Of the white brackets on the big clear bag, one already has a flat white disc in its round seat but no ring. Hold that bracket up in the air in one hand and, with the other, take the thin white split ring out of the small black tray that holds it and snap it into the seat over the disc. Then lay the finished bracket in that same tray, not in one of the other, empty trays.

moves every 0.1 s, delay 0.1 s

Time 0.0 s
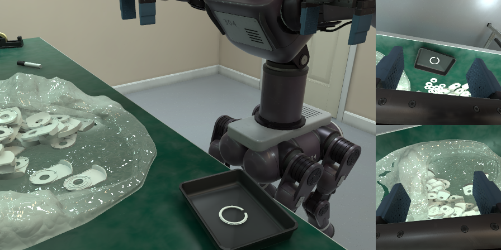C526 R470543479500600499555500416094e431508555 L570541415500600500555501416094e654512425

hold
R499500497500504500500 L498501498500502500500
R498501493500510500500 L494502494500504500500
R497503488500517500500 L489504489500507500500
R496504484501522500500 L485506486500510500500
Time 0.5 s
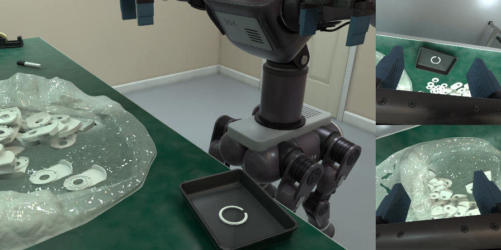C526 R469543477500600499547500412094e432508554 L568541414500600500552501414094e653512424

R495505480501527500500 L483508483500512500500
R494506477500532500500 L481510481500513500500e481507483
R494509475500535500500 L480513480500514500500
R493510473500537500500e509498483 L479516480499514500500
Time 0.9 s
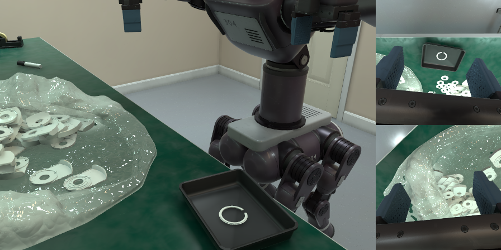C526 R467545469500600500507500400094e434508548 L561545407500600501536501407094e646512418

R493511473500538500500 L479517480499514500500
R494512473499539500500 L480518481500514500500
R493517472499539499500 L480521481500514500500
R492518471498539498500 L480523480500513500483e481505488
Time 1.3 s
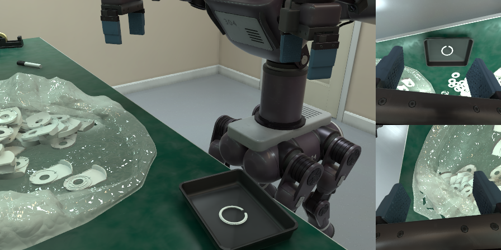C526 R464550458501600500454500411094e438508540 L553552399500600501516501401094e638513412

R493518471496538498500 L481522481500513500500
R494518471494539497491 L482522482499512500474
R494519471492538496500 L483523484499512500500
R493521471489537496484e503509493 L483525484500512501500
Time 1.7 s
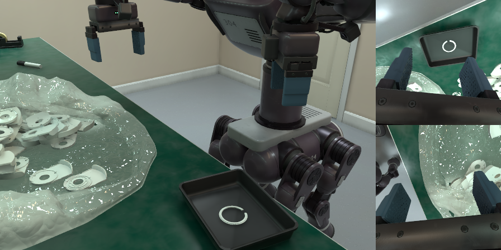C526 R461558446503600493414499449094e441513533 L545561391501600500498500400068e629514408

R493522471487536497500 L483525484500512501500
R492521472485536498500 L483526484500511500500
R491523471483536500500 L483527484500511500500
R490525470482536502500 L483527484500511500500
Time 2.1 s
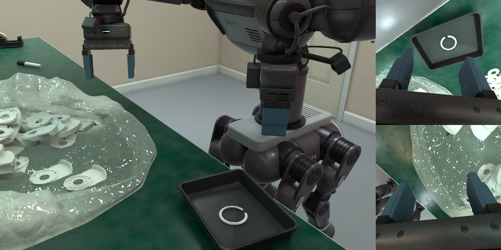C526 R457566434498596473400498499078e442517531 L538572384500600501481501402068e621514404

R491526470482535504500 L486526485500511501500
R490525472481533506500 L487526487499510501500
R490528473481529508500 L488527488499510500500
R489531474482526510500 L488528490500510500500
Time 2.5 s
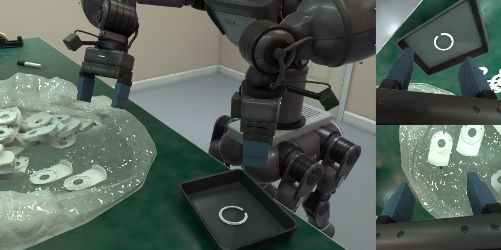C526 R453577422475586456412498547078e445521526 L532583378500600500466500406068e612515402

R490532476483521511500 L490527491500509500500
R492529479484516511500 L493524493500508500500e482500496
R494525484487510511500 L495519495500507500500
R496521489490506509500 L496515497500506501500
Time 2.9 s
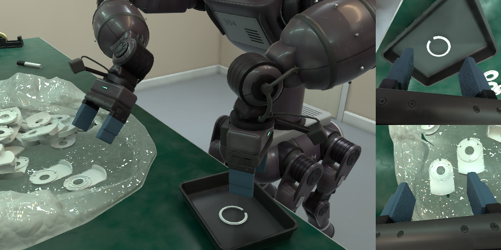C526 R449590413451570448428500569078e452529517 L528594375501600500455501411068e604516400

R498514494493503507500 L499511498
L500505500499502500500
R500501500499500501500
R500499500 L500500500500500500500
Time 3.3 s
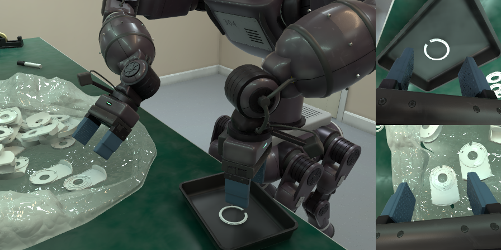C526 R448595410443561445430500572078e455535514 L527598374500600500450500413068e601516399

L500500500
hold
hold
R500506500 L499505500
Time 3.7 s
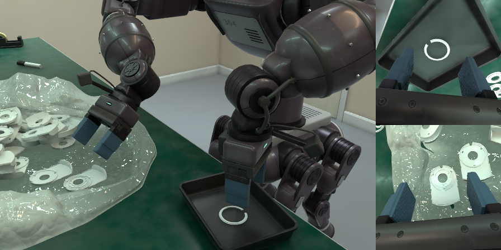C526 R448595410443562445430500572078e455535514 L528598374500600500451500413068e601516399

R499513501 L498512501
R499521502 L497520501
R498523502 L497523501
R500523501 L497523502e486500499
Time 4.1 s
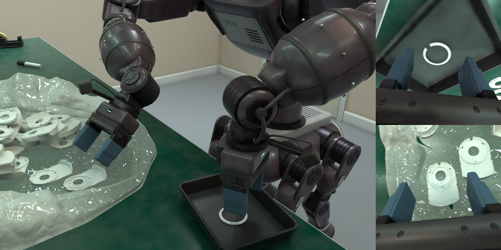C526 R448601411444562445430500572078e455538514 L527603374500600500451500413068e599517399

R500521500 L499521501e487501499
R500516500 L499516500e490502499
R500511501 L500513500e493500500
R500507501 L499508500
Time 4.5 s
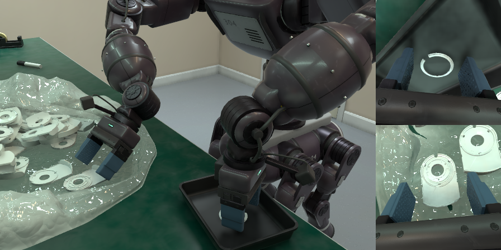C526 R448608411443562445430500572078e456544513 L526611375500600500451500413068e594518399

R500505500 L499504500
hold
hold
hold
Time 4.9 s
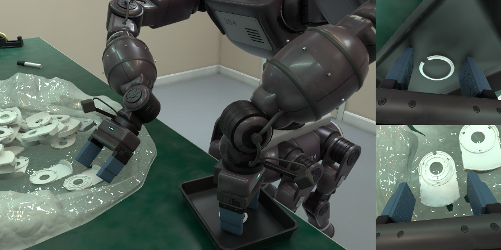C526 R448610411443561445430500572078e457545513 L526613375500600500451500413068e592517399

hold
hold
hold
hold
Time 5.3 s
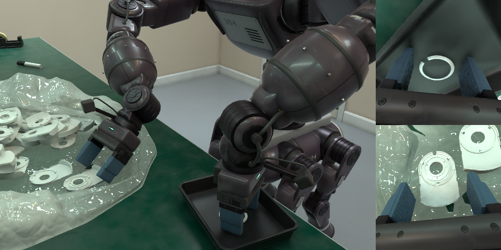C526 R448610411443561445430499572078e457545513 L526613375500600500451500413068e592517399

hold
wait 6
R501502500499500499490 L501501500500500500472
R501502500499500499490
R501502500500500499471
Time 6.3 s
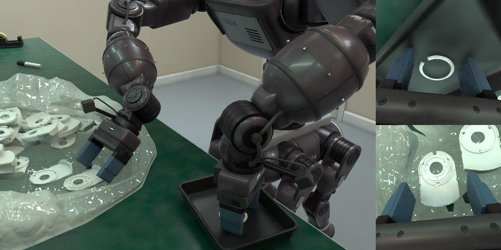C526 R448610411443561445430500572078e457545513 L526613375500600500451500413068e592517399

hold
hold
R501502499
hold
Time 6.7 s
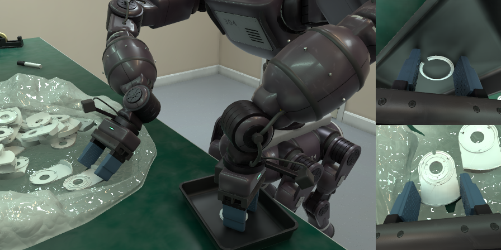C526 R448610412443561445430499572060e457545513 L526613375500600500451500413051e593517399

hold
R501499499
R503494499500498499500
R504487500500497500500
R504481501500496500500e493483504
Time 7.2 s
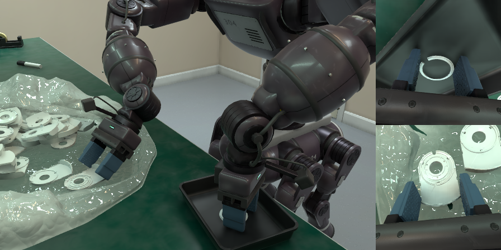C526 R449608411444562444429500571059e456545513 L526613375500600500451500413051e593517399

R506479502500495500500e492481505
R508478502500493500500e491481507 L500499500
R508478503500492500500e490482508 L500496500
R509479503500492500500e491482508 L500492500
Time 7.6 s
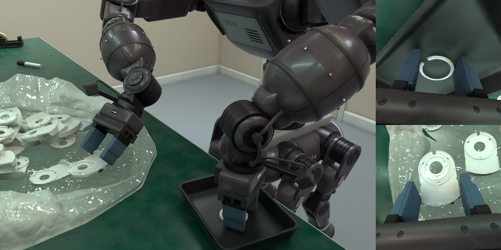C526 R451600412449562440424500565059e453538515 L526612375500600500451500413051e593518399

R509482503500492500500e492485508 L500491500
R509485502500492500500e494487507 L499490500
R508487503500492500500 L499489500
R508489503500492500500 L500489500
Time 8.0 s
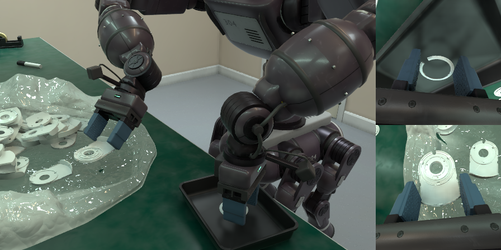C526 R455592413456561434417500556059e450531518 L526608375500600500451500413051e595517399

R507491502500493500500 L501490500
R507493502500493500500 L500490500
R507493502500493500500 L499489500
R507492502500493500500 L498489501500501500500
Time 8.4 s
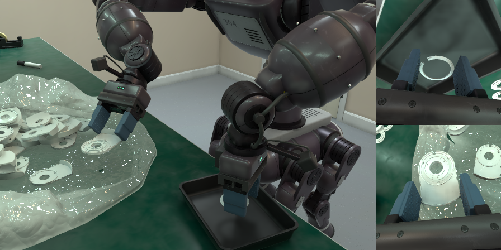C526 R458588414463561430411500547059e448528521 L526604375500600500451500413051e597516399

R507493502500494499500 L497490502500502499500
R507494502500494500500 L496492502500503499500
R506495502500494500500 L495492503500503500500
R506495501500494500500 L494492504500503500500
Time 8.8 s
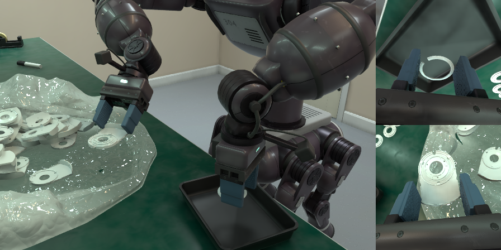C526 R461585415470561427408500538059e446525523 L525600376500600500448500415051e597515399

R507495501500494500500e499493503 L494492504500504500500
R506495502500494500500e499492503 L493493505500504500500
R506496502500494500500 L493493505500504500500
R506497502500494500500 L493493505500504500500
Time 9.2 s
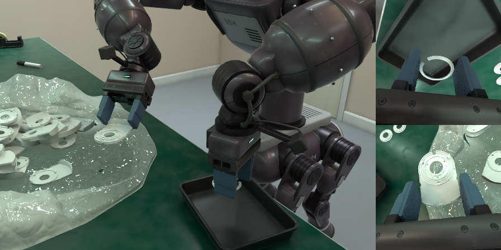C526 R464583416476561425405500530059e445523524 L522596377500600500444500417051e597514400

R505497501500494500500 L493493504500504500500
R505496501500495500500 L493492504500504500500
R505496501500495500500 L493492504500504500500
R506497501500495500500 L493493504500504500500
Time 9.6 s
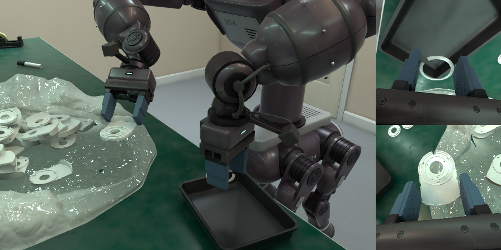C526 R466581416482561423403500523059e444521526 L519593379500600500439500421051e595513400

R506498501500495499500 L493493504500504500500
R505498501500495500500 L493492504500504500500
R505497501500495500500 L493492504500504500500
R505497501500495500500 L493493505500504500500
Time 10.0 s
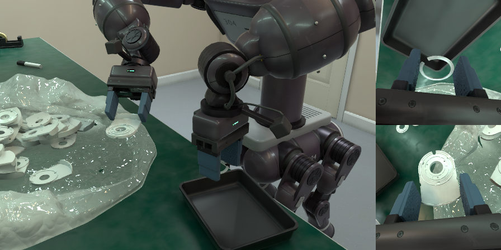C526 R468580417488561422401500516059e444520527 L516590381500600500434500424051e594512400

R505498501500495500500e501493501 L493493505500504500500
R504498501500495500500 L493492505500504500500
R505497501500495500500 L494492504500504500500
R505498501500496500500 L494493504500504500500
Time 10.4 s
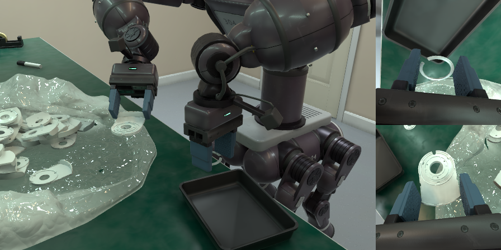C526 R470579417493561421400500508059e444518527 L513587383500600500430500428051e592511400

R505499501500496500500 L493493504501504500500
R504499501500496500500 L493492504501504500500
R504499501500495500500 L493491504500504500500
R504499500500495500500 L493492505500504500500
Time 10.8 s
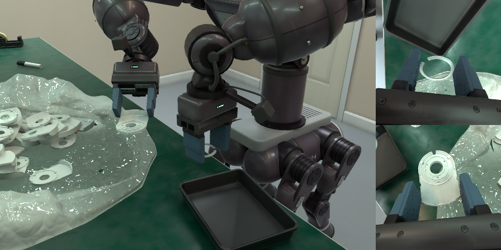C526 R472579418498561421400500503059e444516527 L511584385500600500426500433051e591510400

R504498500500496500500 L493493505500504500500
R505498500500496500500 L493493504500504500500
R505498501500496500500 L493492504500504500500
R505499501500496500500 L493492504500504500500
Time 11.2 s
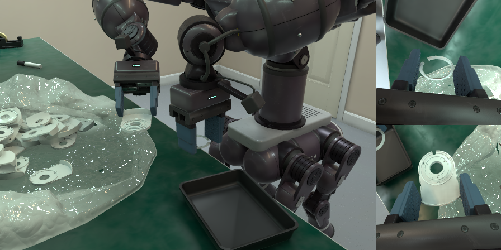C526 R474578418503561421400500496059e444515527 L508580386500600500422500437051e589509401

R504499501500496500500 L493493504500504500500
R504499501500496500500 L493493505500504500500
R504499501500496500500e504491498 L493492505500504500500
R504499500500496500500e504491498 L493492505500504500500
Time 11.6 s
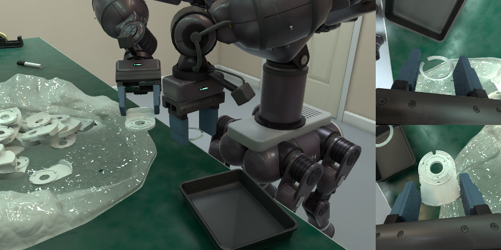C526 R476578418507561421400500491059e445513527 L505577388500600500419500442051e587508401

R504499500500496500500 L493492504500504500500
R503500501500497500500 L493493504500504500500
R503499501500497500500 L493492504500504500500
R503499500500497500500 L494492505500504500500
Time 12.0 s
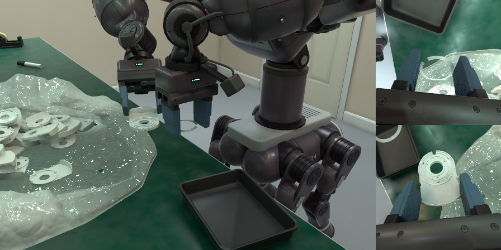C526 R477577418511561422401500486059e446511527 L502574390500600500416500446051e585507401

R503499500 L494492505500504500500
R503500500500498500500 L493493504500504500500
R502500500500497500500 L493493504500504500500
R503500500500497500500 L493492504500504500500
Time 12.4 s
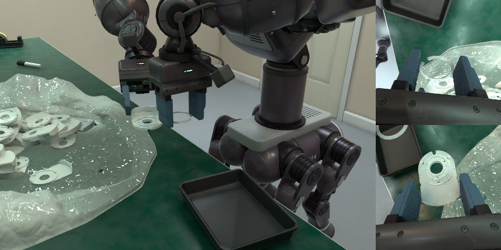C526 R478577418514561422402500482059e447509526 L499571392500600500413500451051e583506402

R503500501500497500500 L493492505500504500500
R503500500 L492492505500504500500
R502499500500498500500 L494494503500503500500
R501500500
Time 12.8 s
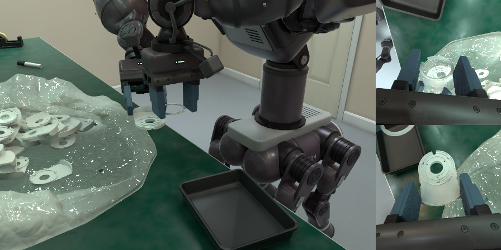C526 R479577418517561423402500479059e448507526 L496568394500600500410500457051e580505403

hold
hold
hold
R501500500500499500500 L498497502500502500500
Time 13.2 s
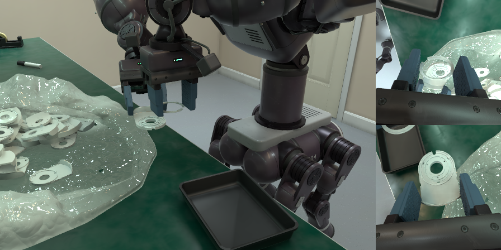C526 R479577418517561423402500478059e449507525 L496567394500600500410500457051e580505403

R503499500500498500500 L495493504500503500500
R503499500500497500500 L493491505500504500500
R503500500 L493492505500504500500
R502500500500498500500 L493493505500504500500
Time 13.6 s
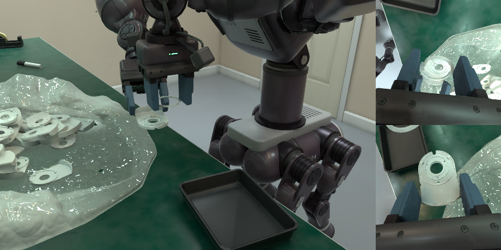C526 R480577418520561423403500475059e450505525 L494565395500600500408500461051e578504403

R502500501500497500500 L493494506500503500500
R502499500500497500500 L494494507500503500500
R504499500500498500500 L495495508
R503501501500498500500 L496497509
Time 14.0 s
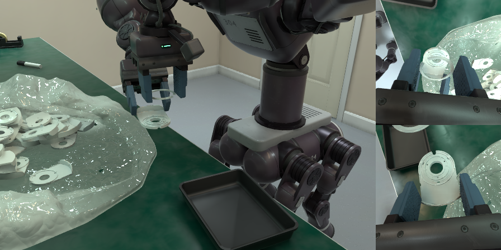C526 R481576418522561424404500472059e452502524 L491562398500600500406500465051e576503404

R502501501500497500500 L496498509
R503500500500497500500 L496497510
R504498500500498500500 L497497510
R503500501500498500500 L497498510
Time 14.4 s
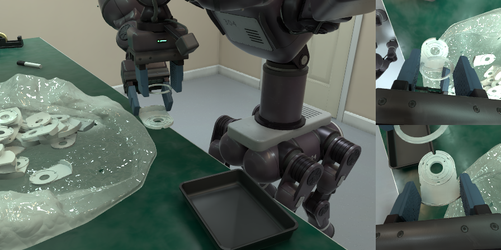C526 R483576419525561425405500468059e455499522 L490561402500600500406500465051e575502405

R501501500500498500500 L496499508
R501500500 L497498506
R501499500500499500500 L498498505
hold
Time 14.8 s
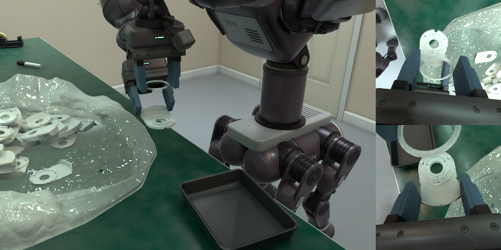C526 R483576419527561426406500466059e458497521 L489560405500600500406500465051e573501405

L500500501
hold
L500500500
L500501500
L501507500
